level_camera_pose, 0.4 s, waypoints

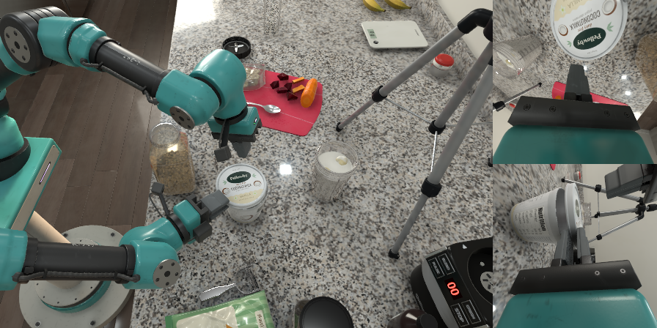R -57 655 359, 75 12 66, 9 -99 7, 11. L -4 589 457, 24 96 -10, -91 26 31, 0. Camera 782, 0 82 57, 100 0 0
R486664340575512566509401507011 L499647364524596490409526531000

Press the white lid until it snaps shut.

R486668340575512566509401507000
